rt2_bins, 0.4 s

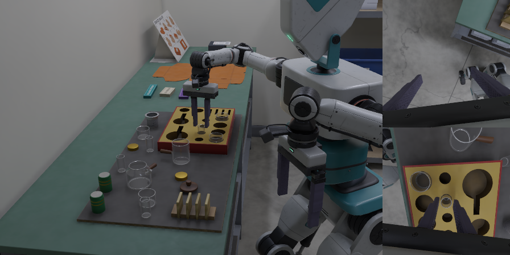R 345 -382 90, 1 0 -100, 77 -64 1, 37. L 366 369 189, 0 0 -100, 0 -100 0, 128. Base. Camera 863 1138 802, -27 -87 -41, -95 31 -3

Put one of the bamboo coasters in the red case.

0 144 179 148 129 128 134 182 128 128 128 128 128 128 0 128 128 128
